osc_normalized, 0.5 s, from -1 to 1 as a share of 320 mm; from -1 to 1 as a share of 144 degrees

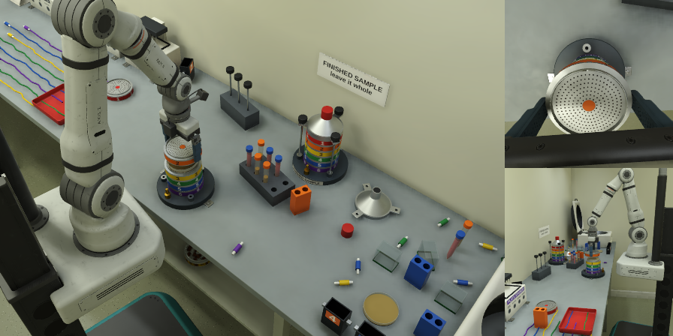R 361 109 166, 0 0 -100, 18 -98 0, 107. Base. Camera -146 -852 1203, 43 54 -72, 79 -62 0

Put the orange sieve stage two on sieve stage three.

[-0.021, -0.006, -0.057, 0.000, 0.000, 0.000, -0.78, 0.000, 0.000, 0.000]
